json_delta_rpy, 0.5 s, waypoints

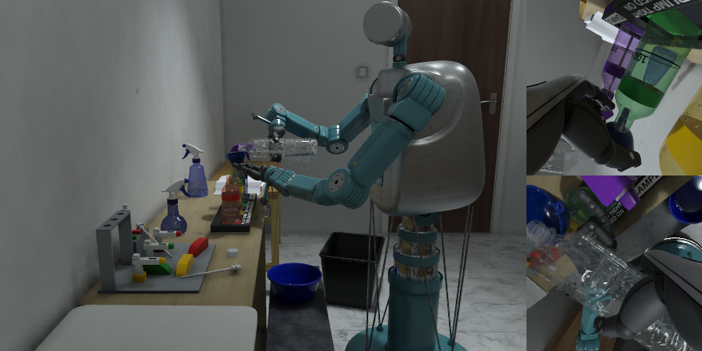R 465 -132 976, -12 99 0, 2 1 -100, 41, tips 15 16 123, 21 76 125, 4 67 129. L 596 -125 920, 93 -17 34, 12 98 17, 51, tips 15 -2 124, 15 -91 125, 6 -44 74. Base. Camera 401 1464 1225, 7 -98 -21, -100 -7 -2

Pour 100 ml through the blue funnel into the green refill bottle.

{"right": {"position": {"x": -0.1, "y": 0.0, "z": 0.5}, "rotation": {"roll": -0.2, "pitch": 0.1, "yaw": 0.0}, "grip": 0.28, "thumb": {"thumb_x": 2.2, "thumb_y": 24.1, "thumb_z": -4.1}, "index": {"index_x": -0.3, "index_y": -10.0, "index_z": -1.1}, "middle": {"middle_x": 0.7, "middle_y": -20.1, "middle_z": -7.3}}, "left": {"position": {"x": -0.2, "y": 0.1, "z": 0.2}, "thumb": {"thumb_x": 0.9, "thumb_y": 0.2, "thumb_z": -0.1}, "index": {"index_x": 0.0, "index_y": -0.2, "index_z": 0.0}, "middle": {"middle_x": 0.0, "middle_y": -0.1, "middle_z": 0.0}}}
